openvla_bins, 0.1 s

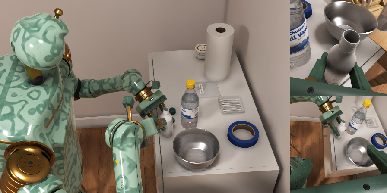R 0 97 1103, 24 0 97, 90 -37 -22, 110. L 82 102 1387, 63 77 -11, -71 51 -49, 41. Camera 1870, -5 -74 -67

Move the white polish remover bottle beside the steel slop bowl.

128 128 128 128 128 128 255 128 128 127 128 128 128 83
